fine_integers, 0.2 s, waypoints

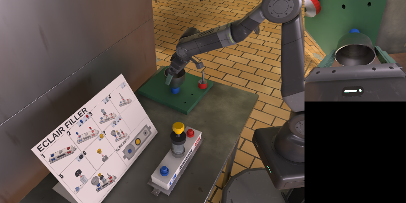R 488 -370 970, 26 -23 -94, 66 76 0, 110. Camera 625 575 1668, -2 -74 -67, -99 8 -7
48754,-37047,96963,9803,26260,-1741,10998

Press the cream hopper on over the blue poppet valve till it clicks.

49020,-36085,99071,9580,26281,-1766,8898
